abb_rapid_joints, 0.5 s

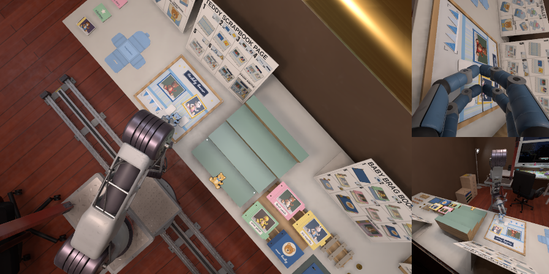R joints -18 70 136 -20 -86 13, 570 230 93, 66 57 -48, 59 -1 81, 0, tips 18 -7 146, 18 6 146, -18 10 147, -18 -5 146. Torso joints 603. Base. Camera 620 -13 1192, 3 6 -100, 75 -66 -1
MoveAbsJ [-17.8,70.3,136.5,-20.1,-86.2,12.9], vmax, fine, tool0;
g_MoveTo 0.0;
Set_thumb [18.4,-7.3,146.4];
Set_index [18.4,5.5,146.5];
Set_middle [-18.4,9.5,146.6];
Set_ring [-18.4,-4.9,146.3];
Set_torso [602.6];
Set_base [0.0,0.0,0.0];

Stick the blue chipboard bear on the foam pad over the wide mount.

MoveAbsJ [-26.7,72.9,127.2,-12.3,-80.1,18.8], vmax, fine, tool0;
Set_thumb [18.4,-5.0,145.4];
Set_index [18.4,1.5,144.8];
Set_middle [-18.4,5.4,145.1];
Set_ring [-18.4,-0.9,144.7];
Set_base [0.0,-0.1,0.0];
